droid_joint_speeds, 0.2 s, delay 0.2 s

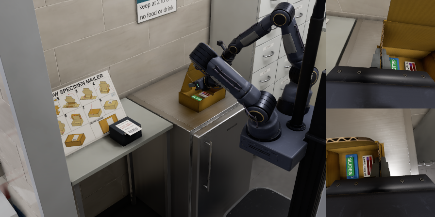R joints -59 41 -52 111 1 14 20, 528 -108 158, 56 -4 -83, -7 -100 0, 2. L joints 11 43 35 126 38 -60 -55, 536 99 146, 87 -3 -49, -3 -100 1, 2. Torso joints 550. Base. Camera -597 1487 1122, 59 -61 -53, -73 -69 -2

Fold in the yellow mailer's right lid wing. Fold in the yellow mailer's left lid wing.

[-0.20, 0.45, -0.08, 0.48, 0.27, -1.13, 0.21, 0.97, -0.04, 0.56, -0.35, 0.10, -0.85, -0.94, 0.37, 0.97, 0.001, 0.000, 0.000, 0.00]
